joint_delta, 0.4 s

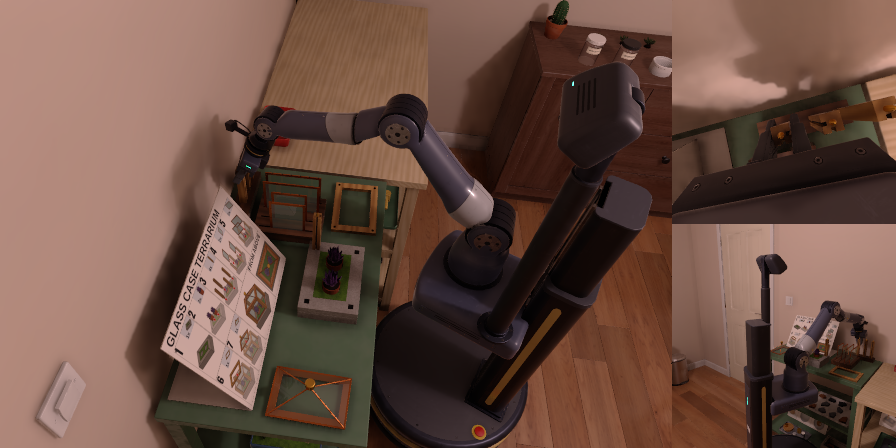R joints -13 51 51 7 51 -16, 724 178 128, 41 20 -89, 43 -90 0, 20. Torso joints 445. Base. Camera 8 924 1143, 30 -57 -77, -85 -52 5

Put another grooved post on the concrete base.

R501486483497531504480 B500500500
